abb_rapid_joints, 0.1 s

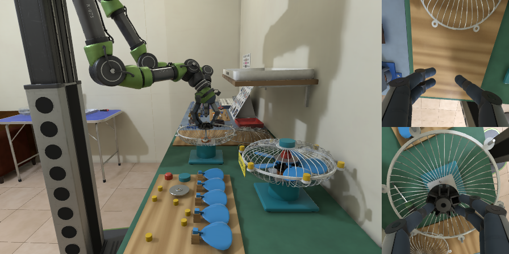R joints -30 4 91 -35 -74 -120, 498 -53 168, -1 -2 -100, -89 46 0, 42, tips 0 -30 145, 12 34 147, -12 25 145. L joints 13 20 65 37 -101 69, 557 266 143, 0 0 -100, -18 -98 1, 36, tips 0 27 146, 12 -26 146, -12 -26 147. Torso joints 831. Base. Camera 335 -1019 407, 10 96 -25, 99 -11 -3
T_ROB_R: MoveAbsJ [-29.7,4.1,90.6,-34.5,-74.0,-120.0], vmax, fine, tool0;
T_ROB_R: g_MoveTo 42.4;
T_ROB_R: Set_thumb [0.0,-30.3,144.8];
T_ROB_R: Set_index [11.5,33.9,146.6];
T_ROB_R: Set_middle [-11.5,24.5,145.2];
T_ROB_L: MoveAbsJ [13.3,20.0,65.2,37.1,-101.1,68.7], vmax, fine, tool0;
T_ROB_L: g_MoveTo 35.6;
T_ROB_L: Set_thumb [0.0,26.9,145.8];
T_ROB_L: Set_index [11.5,-26.1,146.3];
T_ROB_L: Set_middle [-11.5,-25.5,146.7];
Set_torso [831.2];
Set_base [0.0,0.0,0.0];

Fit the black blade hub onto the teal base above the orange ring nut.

T_ROB_R: MoveAbsJ [-29.7,4.2,90.0,-34.6,-73.4,-119.6], vmax, fine, tool0;
T_ROB_R: g_MoveTo 27.7;
T_ROB_R: Set_thumb [0.0,-23.7,143.4];
T_ROB_R: Set_index [11.5,22.9,144.6];
T_ROB_R: Set_middle [-11.5,23.2,144.9];
T_ROB_L: g_MoveTo 35.4;
T_ROB_L: Set_thumb [0.0,27.4,145.7];
T_ROB_L: Set_index [11.5,-25.4,146.4];
T_ROB_L: Set_middle [-11.5,-25.0,146.5];
